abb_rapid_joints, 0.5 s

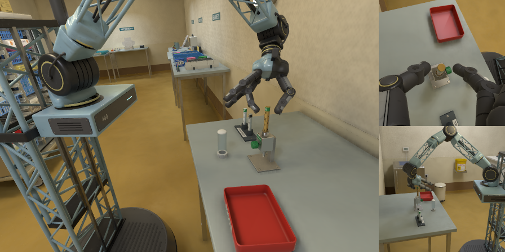R joints 15 46 43 97 -60 87 -121, 700 6 211, -12 -63 -77, -99 14 4, 42, tips 0 -34 175, 30 124 157, 0 31 178, -30 124 157. Torso joints 567. Camera 564 -643 462, -16 89 -43, 99 14 -8
MoveAbsJ [14.6,46.4,42.9,97.2,-60.2,87.0,-120.7], vmax, fine, tool0;
g_MoveTo 41.8;
Set_thumb [0.0,-33.7,175.4];
Set_index [30.3,124.3,157.1];
Set_middle [0.0,31.4,177.7];
Set_ring [-30.3,124.3,157.0];
Set_torso [566.9];

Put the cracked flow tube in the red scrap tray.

MoveAbsJ [14.4,46.9,42.6,97.4,-60.5,86.4,-120.1], vmax, fine, tool0;
g_MoveTo 34.7;
Set_thumb [0.0,-29.7,175.4];
Set_index [30.3,124.9,157.6];
Set_middle [0.0,27.5,177.7];
Set_ring [-30.3,124.9,157.5];
